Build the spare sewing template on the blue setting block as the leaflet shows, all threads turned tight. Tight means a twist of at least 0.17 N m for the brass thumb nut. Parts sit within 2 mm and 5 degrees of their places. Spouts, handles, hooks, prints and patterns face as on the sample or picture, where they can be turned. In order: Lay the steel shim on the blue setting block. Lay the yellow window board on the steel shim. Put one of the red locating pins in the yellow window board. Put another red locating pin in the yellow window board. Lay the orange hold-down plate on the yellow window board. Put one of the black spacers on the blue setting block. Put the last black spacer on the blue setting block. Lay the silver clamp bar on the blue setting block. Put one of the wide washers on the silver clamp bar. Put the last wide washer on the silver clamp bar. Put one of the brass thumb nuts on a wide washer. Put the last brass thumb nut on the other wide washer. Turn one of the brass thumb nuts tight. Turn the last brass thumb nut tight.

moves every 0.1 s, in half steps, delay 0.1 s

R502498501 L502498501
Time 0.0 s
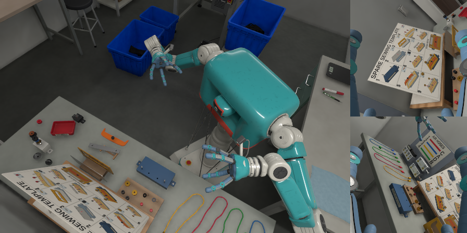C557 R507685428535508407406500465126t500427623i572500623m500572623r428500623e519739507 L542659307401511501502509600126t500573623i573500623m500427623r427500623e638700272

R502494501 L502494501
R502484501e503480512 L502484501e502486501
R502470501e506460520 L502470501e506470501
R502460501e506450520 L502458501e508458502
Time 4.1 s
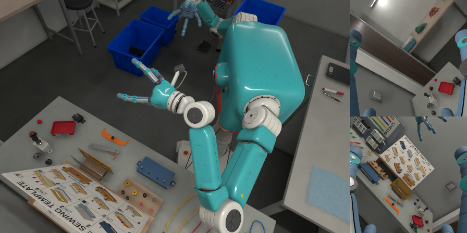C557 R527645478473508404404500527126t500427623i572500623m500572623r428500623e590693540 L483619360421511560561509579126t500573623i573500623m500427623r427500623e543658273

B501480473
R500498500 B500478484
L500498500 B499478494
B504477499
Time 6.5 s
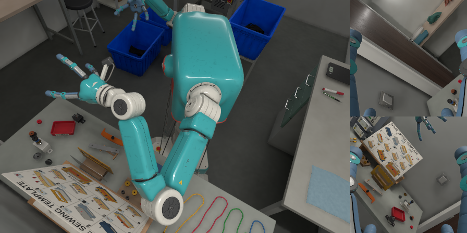C557 R463645477489508401401500511126t500427623i572500623m500572623r428500623e515693549 L439619353412511546547509588126t500573623i573500623m500427623r427500623e512658278

L500498498 B498499566
B499500572
B500502575
B500504579
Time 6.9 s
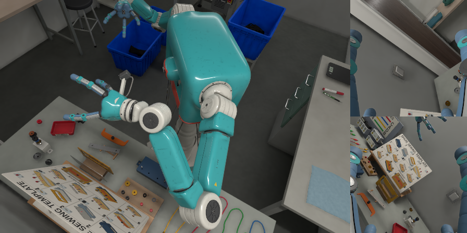C557 R453645461509508401400500491126t500427623i572500623m500572623r428500623e490693542 L455619335405511528529509595126t500573623i573500623m500427623r427500623e542658276

L500498498 B501505583
B502507585
R499498498 B501509585
B501510584
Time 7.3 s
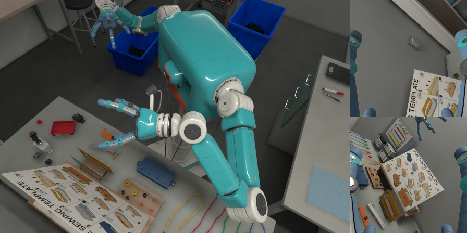C557 R445645438533508406406500467126t500427623i572500623m500572623r428500623e461693527 L477619317401511504505509600126t500573623i573500623m500427623r427500623e576658281

B501513581
B501515576
B499516570
B498518569
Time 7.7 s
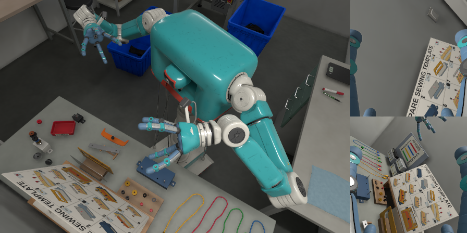C557 R442645415554508416416500446126t500427623i572500623m500572623r428500623e436693505 L502619305403511480481509598126t500573623i573500623m500427623r427500623e607658293

B498521564
B498523560
R501498499 B497524554
B497525547
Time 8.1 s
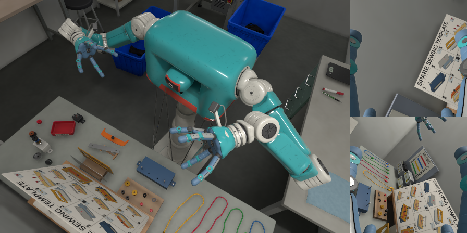C557 R443645397569508428428500431126t500427623i572500623m500572623r428500623e421693484 L523620299408511462463509593126t500573623i573500623m500427623r427500623e628658308

B497527541
B496528532
L499500498 B496529526
B496530524
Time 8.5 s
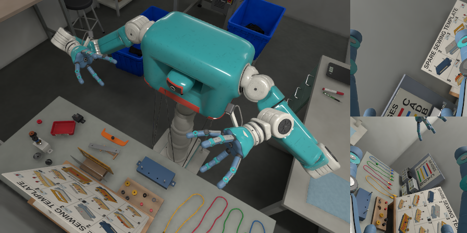C557 R445645388575508435434500425126t500427623i572500623m500572623r428500623e415693472 L533620298412511454455509589126t500573623i573500623m500427623r427500623e637658316

B497531515
L500498500
hold
R501496504
